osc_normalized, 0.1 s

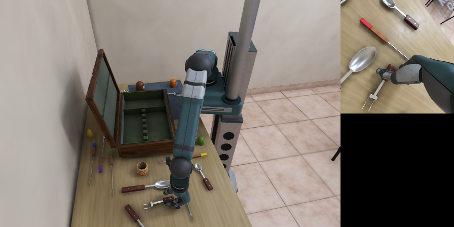R 200 599 13, 60 18 -78, -77 -10 -62, 0, tips 67 34 114, 20 43 118, 5 40 64. Base. Camera 163 1047 842, 6 -78 -63, -100 -7 0

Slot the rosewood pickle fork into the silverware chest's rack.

[-0.003, 0.002, -0.010, 0.000, 0.000, 0.000, 1.00, 0.000, 0.000, 0.000, 0.000, 0.000, 0.000, 0.000, 0.000, 0.000, 0.000, 0.000, 0.000]
